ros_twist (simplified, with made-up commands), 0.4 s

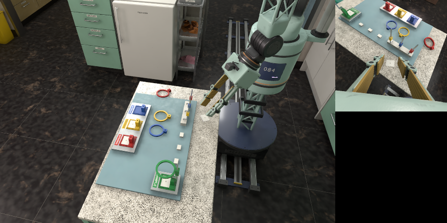R 550 -317 73, 25 -48 -84, -89 -46 0, 55. Base. Camera 1276 -342 788, -67 -15 -73, -21 98 0

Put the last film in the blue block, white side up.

twist: {linear: {x: 0.006, y: -0.015, z: -0.087}, angular: {x: 0.00, y: 0.00, z: 0.00}}
gripper: {position: 0.055}
cmd_vel: {linear: {x: 0.000, y: 0.000}, angular: {z: 0.000}}
